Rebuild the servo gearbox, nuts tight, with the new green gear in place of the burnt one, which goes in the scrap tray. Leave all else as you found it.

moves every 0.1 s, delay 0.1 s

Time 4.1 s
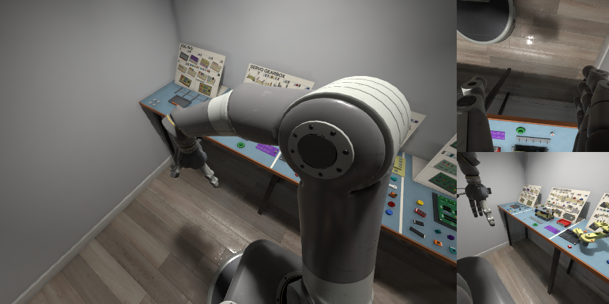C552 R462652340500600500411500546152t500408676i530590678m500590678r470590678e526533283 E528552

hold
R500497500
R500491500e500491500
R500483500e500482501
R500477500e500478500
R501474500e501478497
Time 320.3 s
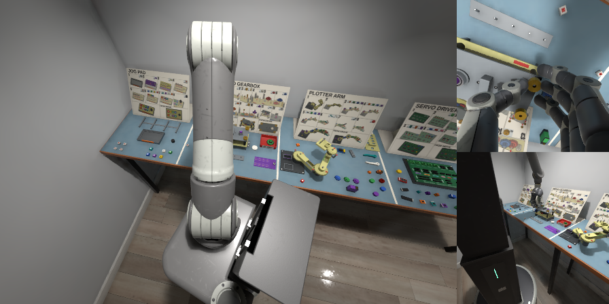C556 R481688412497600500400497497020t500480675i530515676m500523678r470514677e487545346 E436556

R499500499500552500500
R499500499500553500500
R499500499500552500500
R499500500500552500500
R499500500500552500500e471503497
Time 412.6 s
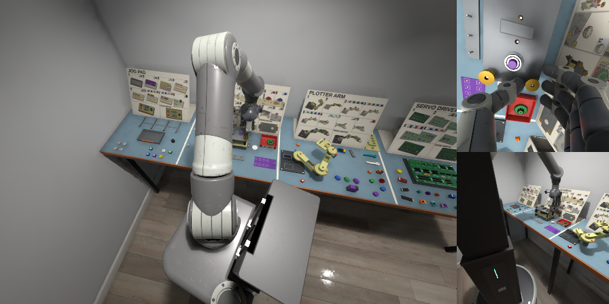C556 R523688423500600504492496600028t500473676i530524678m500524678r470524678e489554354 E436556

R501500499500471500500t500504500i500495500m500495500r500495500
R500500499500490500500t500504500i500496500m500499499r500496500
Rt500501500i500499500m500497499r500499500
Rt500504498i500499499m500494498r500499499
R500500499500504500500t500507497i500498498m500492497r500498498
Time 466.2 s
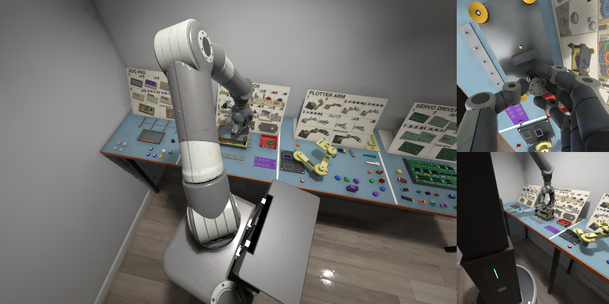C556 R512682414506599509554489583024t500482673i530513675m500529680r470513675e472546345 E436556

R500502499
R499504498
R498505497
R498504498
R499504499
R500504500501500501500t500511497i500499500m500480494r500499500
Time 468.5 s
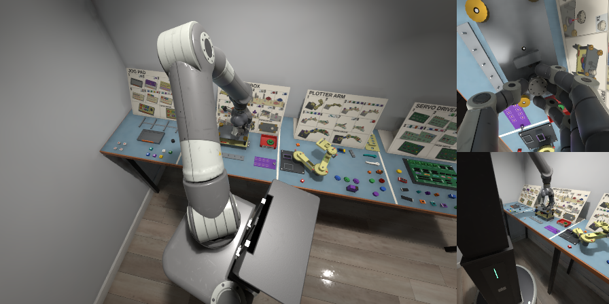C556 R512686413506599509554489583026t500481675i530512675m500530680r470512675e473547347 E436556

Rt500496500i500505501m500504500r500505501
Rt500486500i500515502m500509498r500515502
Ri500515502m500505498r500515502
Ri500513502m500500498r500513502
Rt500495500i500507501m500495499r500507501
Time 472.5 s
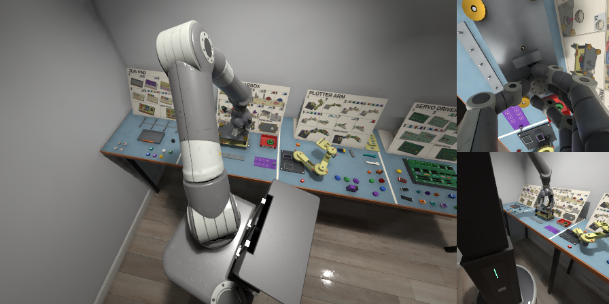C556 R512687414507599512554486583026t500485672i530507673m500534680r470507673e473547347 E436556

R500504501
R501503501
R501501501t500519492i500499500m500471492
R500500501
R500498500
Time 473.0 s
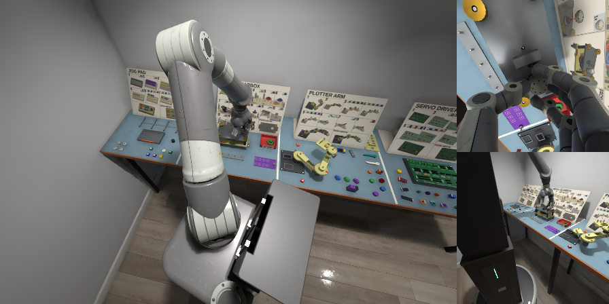C556 R512686413507599512554486583026t500485672i530507673m500534680r470507673e473546346 E436556

R500497500
R500496500
hold
Rt500518492i500501501m500471493
Rt500517492m500472493r500500501
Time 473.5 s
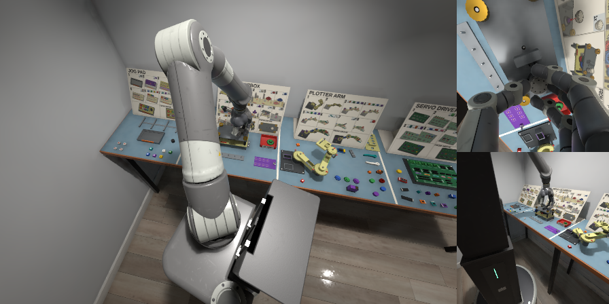C556 R512685413507599511554487583027t500485673i530506673m500535680r470507673e472546346 E436556

Rt500516493i500502501m500473493r500501501
Rt500515493i500502501m500474493r500502501
Rt500512495i500503501m500476494r500503501
R500498500t500511495i500503501m500477494r500504501
R500497500t500510496i500503501m500478494
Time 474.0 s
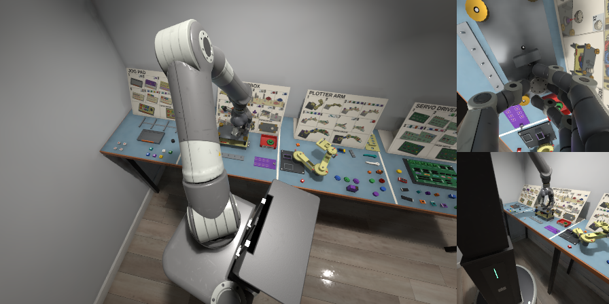C556 R512685413507599511554487583027t500484674i530508674m500534681r470508674e472546345 E436556

Rt500509496i500503501m500479495r500503501
Rt500511495m500480495
Rm500481495
Rt500513494r500500501
Rt500514494i500499500m500480495r500499500
R500500500t500515494
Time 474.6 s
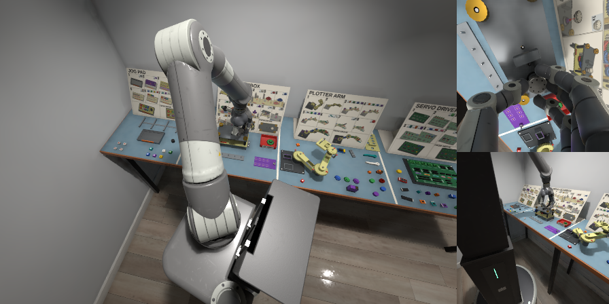C556 R512685413507599511554487583027t500482675i530512675m500532681r470512676e472546345 E436556

R500501500t500508497m500490498
Rt500499500i500501500m500499500r500501500
Rt500498500i500502500m500501500r500502500
Rt500497500i500504500m500502499r500504500
Rt500496500i500505500m500503499r500505500
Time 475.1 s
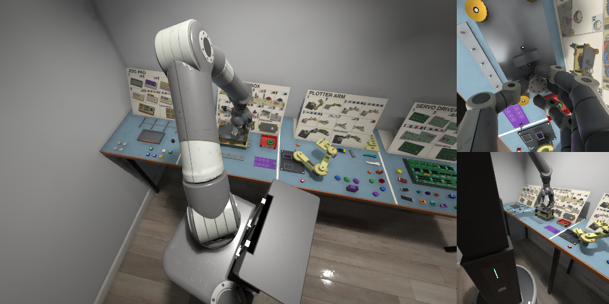C556 R512685413507599511554487583031t500480675i530512675m500535681r470513675e472546346 E436556

Rt500490500i500512501m500505498r500512501
Rt500488501i500515502r500515502
Ri500513502m500499498r500513502
Rt500494501i500509502m500495499
Rm500494499r500504501
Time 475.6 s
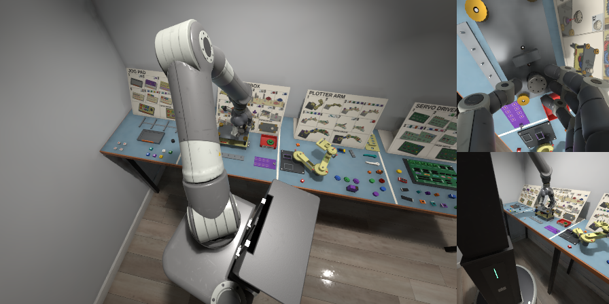C556 R512685413507599511554487583045t500469676i530528677m500538679r470528677e472546346 E436556

R500496499m500495500
R500489500t500499500
R497483496500492500500t500491500i500509500m500506500r500509500
R494478489499478501500t500483500i500517500m500515500r500517500
R491477483497466501500t500476500i500524500m500523500r500524500
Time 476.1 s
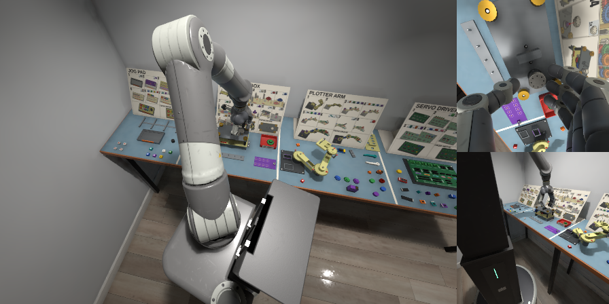C556 R511680412506599512546487588048t500464676i530535678m500535678r470535678e473543342 E436556

R488480479497457500500t500478500i500521500m500521500r500521500
R486483477496452500500
R485483476496451500500
R486483476496451499500
R485483476496451498500
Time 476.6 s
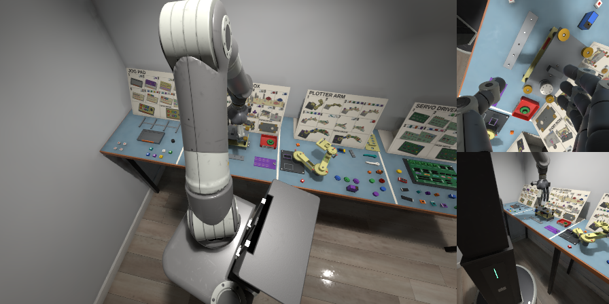C556 R504669400498600507462492592095t500440676i530558678m500558679r470558678e482532328 E436556

R484483477496452498500
R485483476497452498500
R487485479497457498500
R490489484498467498500
R493494490499480499500
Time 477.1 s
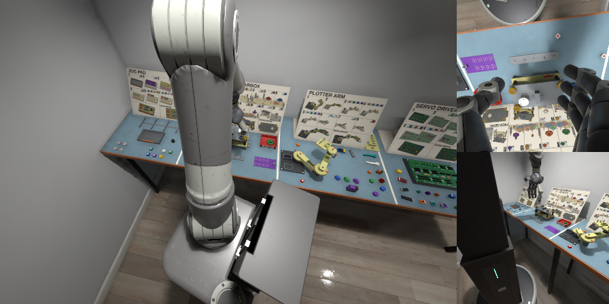C556 R496660387499600501405499530096t500439676i530558678m500559678r470558678e485525315 E436556

R497498496499492499500
R500500499
hold
hold
hold
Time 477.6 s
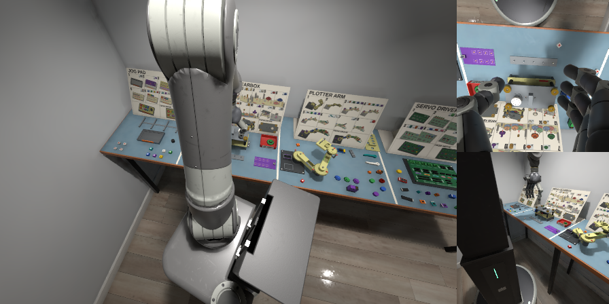C556 R495659385500600500402500518096t500439676i530558678m500559678r470558678e485524312 E436556

hold
R500501500
hold
hold
hold
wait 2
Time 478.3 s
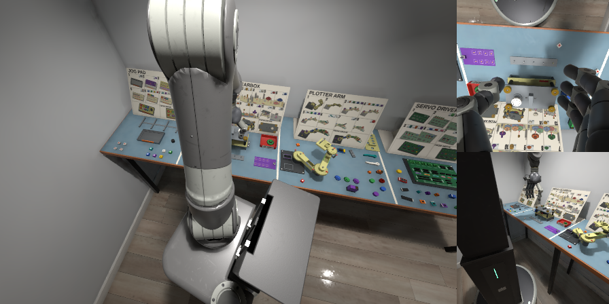C556 R495659385500600500402500518096t500439676i530558678m500559678r470558678e485525312 E436556

hold
hold
hold
hold
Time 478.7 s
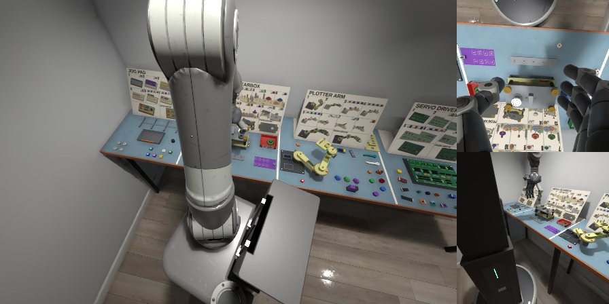C556 R495659385500600500402500518096t500439676i530558678m500559678r470558678e485525312 E436556

hold
hold
hold
hold
hold
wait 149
done
